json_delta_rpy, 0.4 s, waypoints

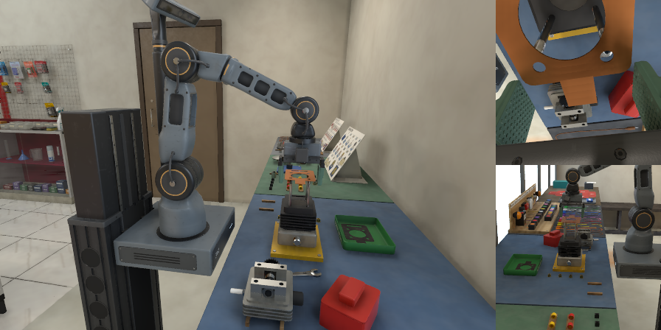R 404 23 234, 0 -1 -100, 100 0 0, 94. Base. Camera 382 -715 456, -16 96 -25, 99 17 1

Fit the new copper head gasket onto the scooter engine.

{"arm": {"position": {"x": -0.3, "y": -10.7, "z": -0.5}, "grip": 0.57}}
